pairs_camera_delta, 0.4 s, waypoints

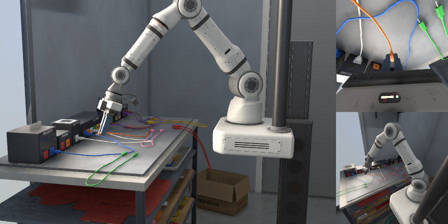R -250 74 1604, -31 95 1, 46 16 -87, 10. Base. Camera 434, 0 -99 -17

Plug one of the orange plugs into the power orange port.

position x=-47 y=+25 z=-149 rotation rx=-0.3 ry=+0.0 rz=+0.3 grip=-10 | base forward=+0 left=+0 turn_left=+0.0
